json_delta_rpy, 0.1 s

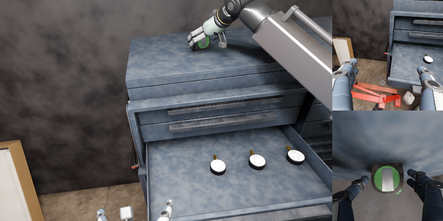R 790 -350 396, 68 -36 -64, 47 88 0, 86, tips 0 -51 146, 12 51 147, -12 51 147. L 594 239 220, 69 -53 -50, -62 -78 -2, 126, tips 0 75 145, 12 -74 147, -12 -74 147. Camera 366 353 660, 55 -59 -59, -77 -64 -8

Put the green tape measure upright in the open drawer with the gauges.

{"right": {"grip": 0.61, "thumb": {"thumb_x": 0.0, "thumb_y": 12.2, "thumb_z": 0.8}, "index": {"index_x": 0.0, "index_y": -8.6, "index_z": 0.8}, "middle": {"middle_x": 0.0, "middle_y": -8.6, "middle_z": 0.8}}}
